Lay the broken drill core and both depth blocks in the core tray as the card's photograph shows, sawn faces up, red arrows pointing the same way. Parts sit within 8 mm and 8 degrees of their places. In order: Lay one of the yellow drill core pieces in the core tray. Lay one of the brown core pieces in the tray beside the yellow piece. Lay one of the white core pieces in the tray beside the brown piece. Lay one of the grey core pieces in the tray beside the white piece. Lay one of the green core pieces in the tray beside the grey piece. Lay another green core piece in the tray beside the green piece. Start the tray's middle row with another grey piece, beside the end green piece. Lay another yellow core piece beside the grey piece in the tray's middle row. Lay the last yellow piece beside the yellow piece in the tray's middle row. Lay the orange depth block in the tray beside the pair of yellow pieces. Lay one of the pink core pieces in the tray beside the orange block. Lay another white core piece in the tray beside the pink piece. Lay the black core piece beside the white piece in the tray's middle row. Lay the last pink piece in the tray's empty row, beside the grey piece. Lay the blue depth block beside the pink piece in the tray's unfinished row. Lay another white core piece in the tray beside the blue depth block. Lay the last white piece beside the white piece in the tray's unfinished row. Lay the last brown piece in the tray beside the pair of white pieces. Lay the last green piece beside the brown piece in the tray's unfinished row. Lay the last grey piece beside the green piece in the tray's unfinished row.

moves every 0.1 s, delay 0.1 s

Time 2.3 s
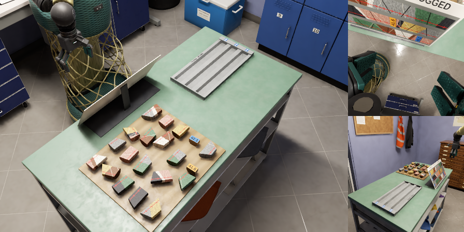C551 R397734517501600500432501426112e389617621

hold
R501500500497507493500
R501500500492519482500
R500498500490523476500
R499497500492522476500e450481503
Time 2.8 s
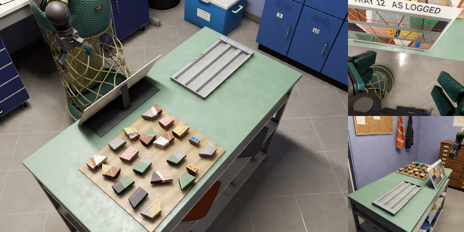C551 R397735516517598491421508439112e383614622

R500499500495515484500
R501500500498506493500
hold
hold
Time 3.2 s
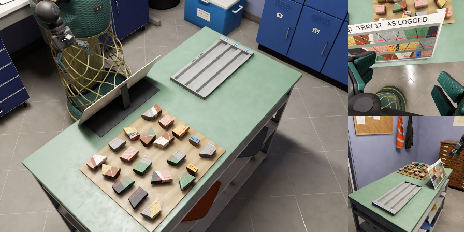C551 R398734516533593482414521453112e368609623

hold
hold
R501500500 B501500499
B507500491
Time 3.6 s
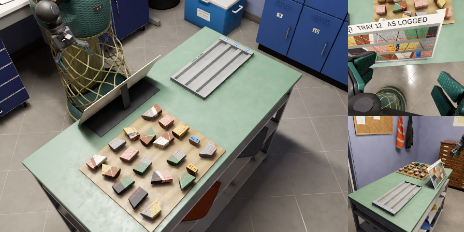C551 R397734516533593482414521453112e368609623

B518500478
R500501498 B531499464
R500502497 B541498451
B549497441
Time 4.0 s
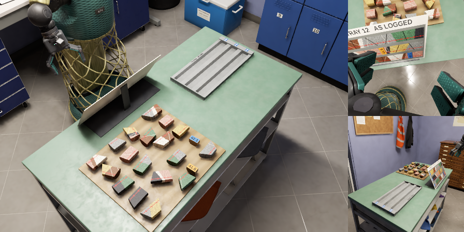C551 R389734507531592479411521460112e369609617

R499500500500501500500 B555497435
R499500500 B560496431
B561496429
B559496432
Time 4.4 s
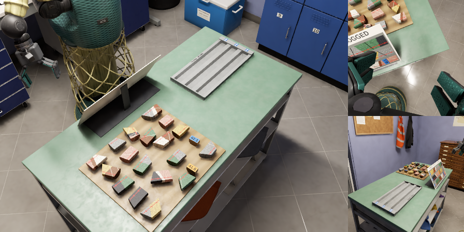C551 R362734483525593472404521483112e368609593

B554497437
B547497445
B537498456
R501499502 B527499470
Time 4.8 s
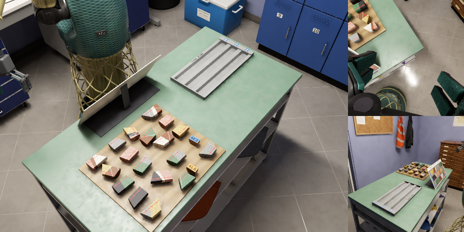C551 R340734469520593468402521500112e364609578

B515499484
R503498501 B505499498
B500500511
R501499501 B499500523
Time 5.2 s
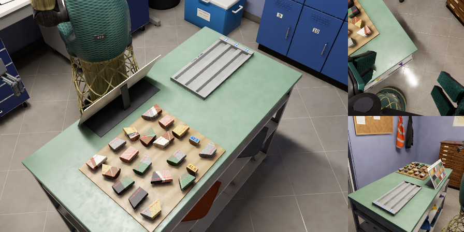C551 R338734467520592468402521501112e365609574

R501501499500499500500 B499500535
B499500546
R502499500 B499500556
B500500564
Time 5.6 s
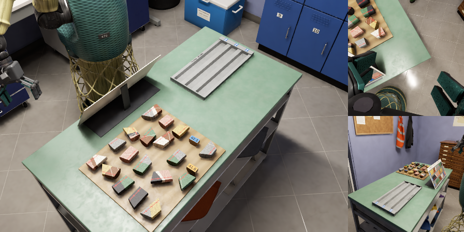C551 R364734461525592471403522486112e375609571

B500500569
R501501500 B500500573
B500500576
R501499501 B500500575
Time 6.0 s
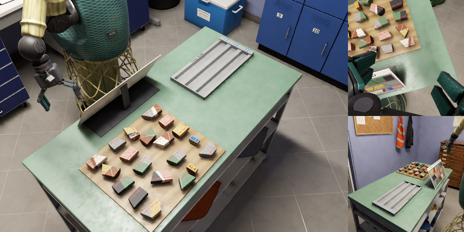C551 R400734460530593476408521468112e387609570

B500500573
B500500567
R499500500 B500500560
B500500552
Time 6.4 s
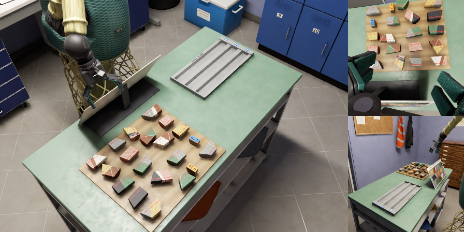C551 R439734466534593483416521449112e403609571

B500500542
R499499500 B500500531
R498499500 B500500519
hold
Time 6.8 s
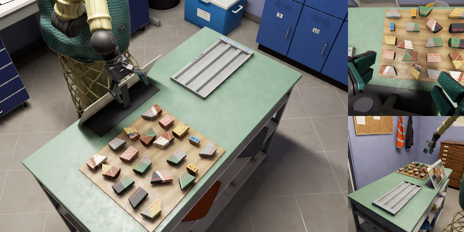C551 R460734473536593487423521440112e413609574

R498500499
hold
hold
hold
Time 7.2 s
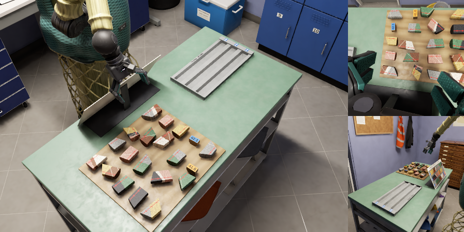C551 R460734473536592487423521439112e413609573

R506501501502505501460
R513505500505511502460
R525512500508518503460
R533520501511525504464
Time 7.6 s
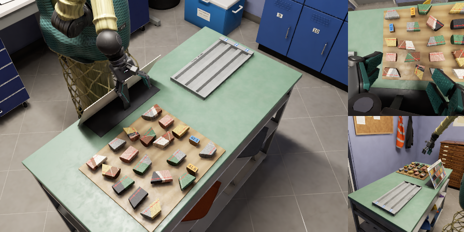C551 R465736473531594489414523454074e425613575

R538529501512530505500e564532503
R540536501511532506500e551530492
R539542500510533506500e536525481
R538546500509533506500e530525474
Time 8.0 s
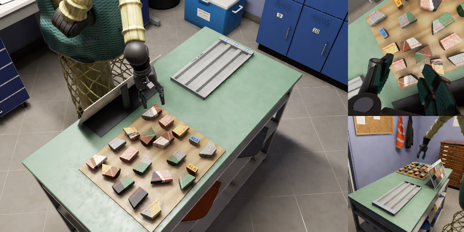C551 R482752473518598494402518504060e448626572

R538548500507533507500e533530476
R539550501506532507500e541538482
R536549502505529506500e536537482
R530544501503526506500e524530478
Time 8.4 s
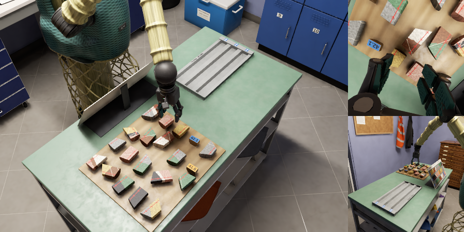C551 R499774474504600499413504550060e465641563

R519532500502519504500e512519478
R510518499501511501500e503508483
R505507500500505500500e498501491
R502501501
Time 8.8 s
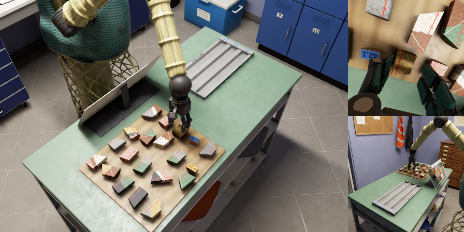C551 R505783473500600501425499566060e468647556

R501499501
R499499500
R499501500
R500510498
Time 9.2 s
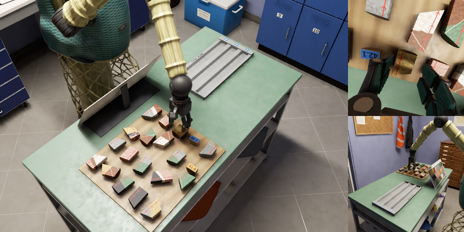C551 R505783473500600500425500566060e468647556

R502520497499501499500
R502523498
R500519499500501500500
R499513500
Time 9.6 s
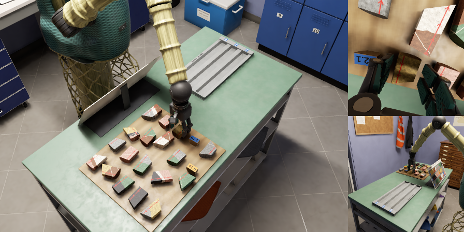C551 R506792472500600500426501567060e470650553

R500508500500500500479
hold
hold
hold
